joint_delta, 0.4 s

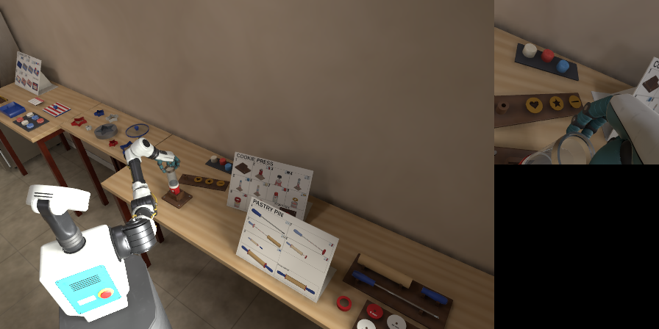R joints 56 6 56 -34 -102 70, 605 -387 222, 2 0 -100, 10 -99 0, 44, tips 11 17 124, 26 74 125, 6 77 125, -10 43 56, -22 42 51. Torso joints 441. Base. Camera -851 -270 1380, 72 -27 -64, -40 -92 -6

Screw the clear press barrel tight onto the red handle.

R503499496498492500488t500500500i500501500m500500500r500499500l500500500 B500500500
